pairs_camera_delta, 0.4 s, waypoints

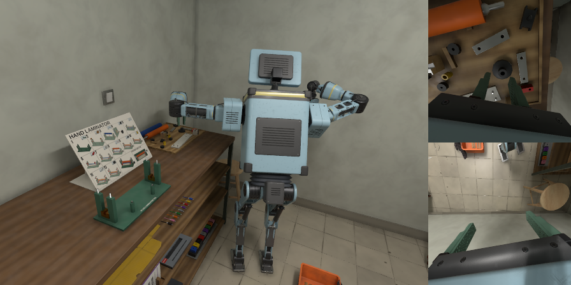R 679 -207 1780, -6 91 41, -98 -13 14, 110. L -253 -145 1870, -5 91 41, 75 -23 62, 40. Base. Camera 719, 5 -91 -41

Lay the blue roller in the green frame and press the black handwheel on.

R: position x=+0 y=+0 z=+0 | L: position x=+2 y=+8 z=+7 rotation rx=+0.0 ry=+0.7 rz=+0.3 grip=-3 | base forward=+0 left=+0 turn_left=+0.0
